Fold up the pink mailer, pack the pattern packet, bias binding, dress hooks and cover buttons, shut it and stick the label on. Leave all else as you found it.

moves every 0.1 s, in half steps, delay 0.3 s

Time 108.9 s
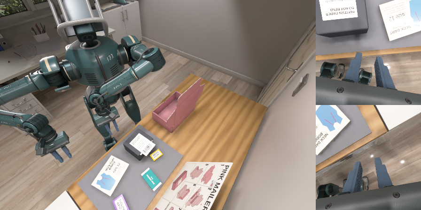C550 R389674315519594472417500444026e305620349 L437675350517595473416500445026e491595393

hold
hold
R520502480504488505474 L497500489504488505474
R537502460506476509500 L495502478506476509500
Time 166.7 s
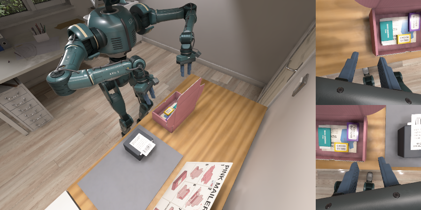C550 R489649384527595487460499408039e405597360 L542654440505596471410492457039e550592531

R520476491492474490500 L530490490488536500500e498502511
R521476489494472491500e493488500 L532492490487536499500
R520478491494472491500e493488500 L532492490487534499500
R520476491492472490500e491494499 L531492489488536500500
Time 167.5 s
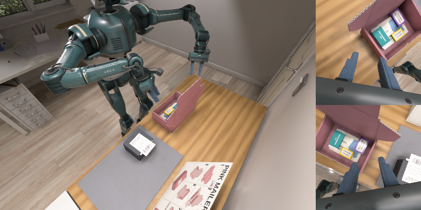C550 R498639380545589491499491400039e401595360 L555650436487589456401490508039e549595534

R523478491492472490500 L526496481487536499500
R523478491492472490500 L524496477487536499500
R523480491492472490500 L523498474489536498500
R524480489493474489500 L524500473489536498500
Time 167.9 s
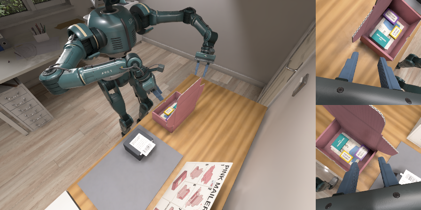C550 R502634378552585497517486403039e401595360 L561649433476585452406492533039e550599529

R525484487495474490500 L522500473488534497500
R526486485494472491500 L517504473488532497500
R526488485492472490500 L499524468491520499500
R526490485492472490500 L480548464497508501500
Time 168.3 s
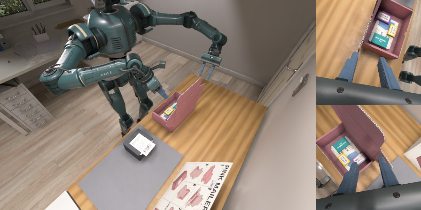C550 R507630376559581503535479409039e401596360 L566649427464581453418497557039e550602518

R527494484492472490500 L469562464e493522477
R527498484492472490500 L471558467501500498461
R528498482493474489500 L482536479
R528498482493474489500 L494514491
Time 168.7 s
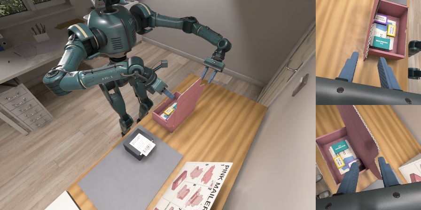C550 R512628372562578512551471419039e404598360 L565656421458579454426500567039e549607509

R527500484492474490500e526506504 Le500502500
R526504488494474491500
R531522508496484495500
R534544529
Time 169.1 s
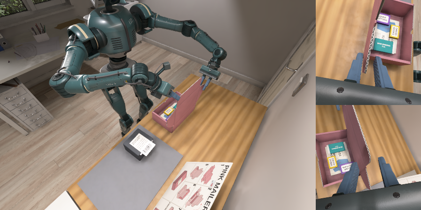C550 R518628369565573520563463432039e409600361 L561662417459579455426500567013e548609507

R537556540
R533552537498500499500
R522532526
R508512510
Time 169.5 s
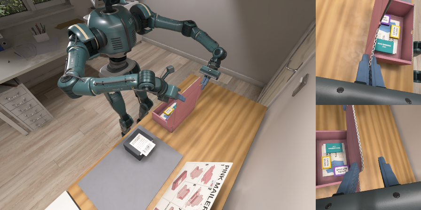C550 R525634372565572525568460439039e415604362 L561662417459579454426500567002e548609508

hold
R498500499500500500481
hold
hold
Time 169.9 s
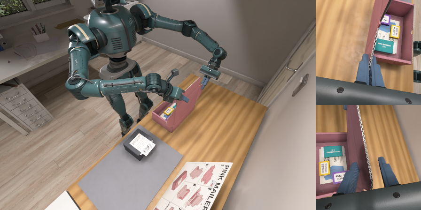C550 R529639376565572525568459439039e418606363 L561662417459579454426500567002e548609508

hold
hold
hold
hold
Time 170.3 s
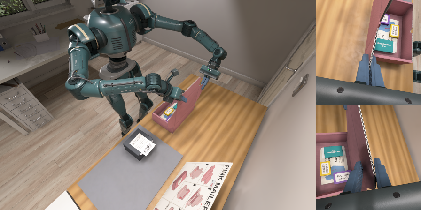C550 R528639376565572525568459440020e417606363 L561662417459579454426500567002e548609508

R496500502490500489500
R490500505480500476500e460500489
R485502509476500471500
R485504512476500471500
R485508512473500471500
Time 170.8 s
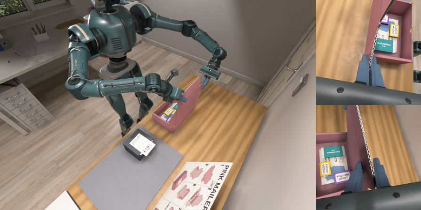C550 R528639376568570521566453441021e413606362 L561662417459579454426500567002e548609508

R486512510473500471490
R488516511475500472490
R489520510475498472488
R493518507474498470500
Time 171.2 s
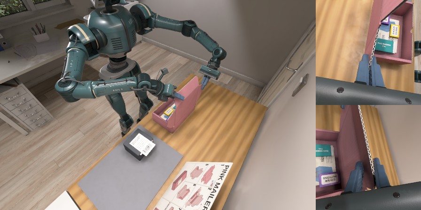C550 R525639378582556509553430452021e405609361 L561662417460579454426502567002e548609508

R493514507474500470500
R494516506476500471500
R497516505476500471500
R498516503474500470500
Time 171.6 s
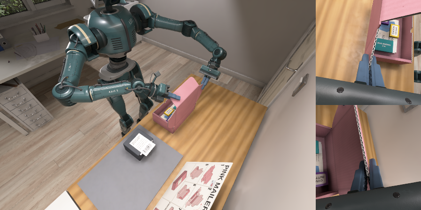C550 R523642380592539501537413467006e398619363 L561662417460579454426501567002e548609508

R499514502478500474500
hold
hold
hold
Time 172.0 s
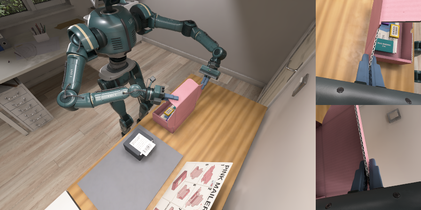C550 R522644381598519496518403484006e394635369 L561662417460579454426501567002e548609508

R500500500500500500500 L500500500500500500500
hold
hold
hold
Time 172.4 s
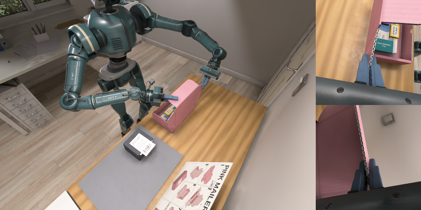C550 R522644381599515496515402486006e394636370 L561662417460579454426501567002e548609508

hold
R500508500494500494500
R500512500489502488500
R500516500485502483500
R502516501484502480500
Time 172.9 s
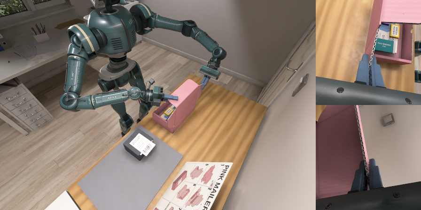C550 R522644381599515496514402487006e393637370 L561662417460579454426502567002e548609508

R502514501481500478500
R502512501478500474500
R503514499476500471500
R503516499474502470500
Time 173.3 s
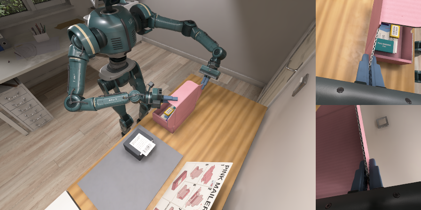C550 R522646381600502494502400498006e392650380 L561662417460579454426502567002e548609508

R502516497473502471500
R502516497475500472500
R503516495476500471500
R503516495476502471500
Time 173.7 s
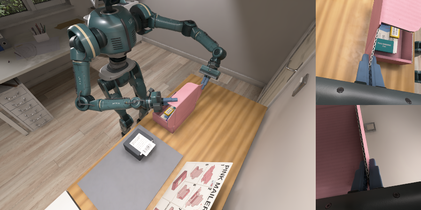C550 R522648381598481496482403516006e395666399 L561662417460579454426502567002e548609508

R503516495476502471500
R499516494478502474519
R469520492496502495500
R437522491514502518520
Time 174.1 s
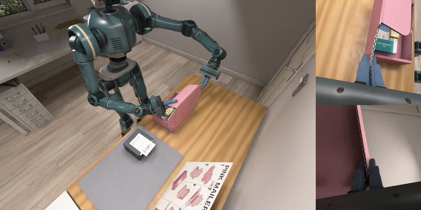C550 R523650381592460502462414533006e405671412 L561662417460579454426501567002e548609508

R413520492522502528500
R409512495525500528500
R432496492527500529500
R460478492525500528500
